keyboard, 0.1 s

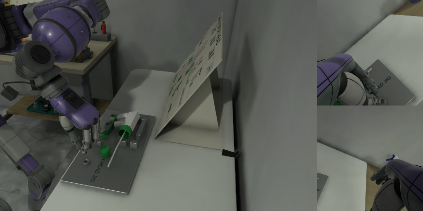R -291 181 354, 0 100 0, 86 0 -51, 96, tips 15 -12 123, 21 106 124, 4 106 125, -13 107 122. L -168 441 477, 0 100 0, -93 0 36, 0, tips 15 -38 124, 24 -54 126, 6 -50 126, -10 -41 63. Camera 508, 1 56 83, 100 -3 0

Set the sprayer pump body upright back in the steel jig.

L> f4
